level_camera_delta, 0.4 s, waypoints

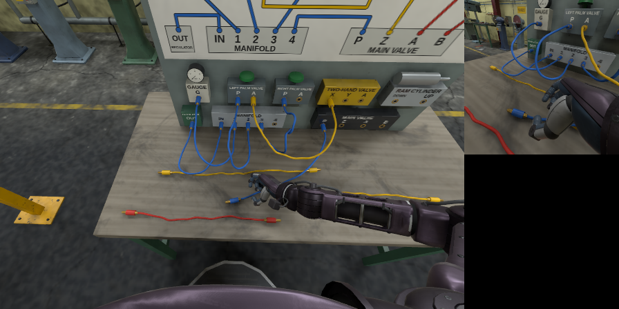R 56 588 253, -57 81 -8, -17 -3 98, 18, tips 14 18 91, 14 60 92, 5 36 62, -8 34 56, -18 33 50. Base. Head 2 56. Camera 1445, 0 83 56, 100 0 0

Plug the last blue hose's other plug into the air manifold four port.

R491515497500499500501t500500500i500500500m500500500r500500500l500500500 B500500500
